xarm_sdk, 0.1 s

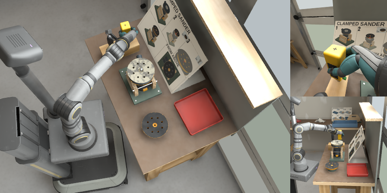R 350 415 175, -18 70 -70, 97 24 -1, 36, tips 19 13 104, 17 61 105, 3 61 105. Base. Camera 290 -395 1586, 6 32 -95, 99 -16 1
arm.set_servo_cartesian([350.3, 415.4, 175.5, -179.3, -46.0, 103.2])
arm.set_gripper_position(377)
arm.move_thumb(19.0, 13.1, 104.3)
arm.move_index(17.1, 61.5, 105.2)
arm.move_middle(2.5, 61.3, 105.2)
base.move(0.0, 0.0, 0.0)

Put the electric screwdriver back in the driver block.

arm.set_servo_cartesian([350.8, 414.9, 176.8, -179.5, -45.9, 103.3])
arm.set_gripper_position(216)
arm.move_thumb(20.0, 47.0, 93.3)
arm.move_index(17.0, 38.8, 98.1)
arm.move_middle(3.1, 49.5, 101.2)
